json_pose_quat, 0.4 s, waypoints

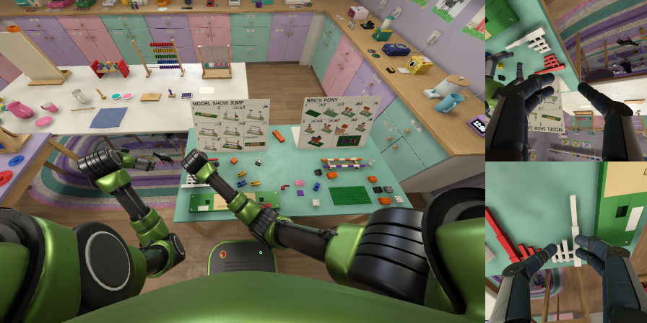R 480 185 847, -5 12 -99, -100 2 5, 26, tips 0 -22 145, 12 21 146, -12 21 146. L 479 392 984, 41 -25 -88, 47 88 -4, 35, tips 0 27 146, 12 -26 147, -12 -26 147. Base. Head -2 58. Camera 102 -1 1574, 53 -2 -85, -4 -100 0
{"right": {"position": [0.480, 0.185, 0.847], "rotation": [0.027, -0.696, 0.715, 0.061], "gripper": 0.026, "thumb": [0.000, -0.022, 0.145], "index": [0.012, 0.021, 0.146], "middle": [-0.012, 0.021, 0.146]}, "left": {"position": [0.479, 0.392, 0.984], "rotation": [0.235, 0.228, 0.942, -0.077], "gripper": 0.035, "thumb": [0.000, 0.027, 0.146], "index": [0.012, -0.026, 0.147], "middle": [-0.012, -0.026, 0.147]}, "base": [0.000, 0.000, 0.000], "head": [-0.043, 1.014]}

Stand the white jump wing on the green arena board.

{"right": {"position": [0.456, 0.194, 0.812], "rotation": [0.012, -0.709, 0.702, 0.072]}, "left": {"rotation": [0.235, 0.229, 0.942, -0.077], "gripper": 0.036}, "head": [-0.046, 1.014]}
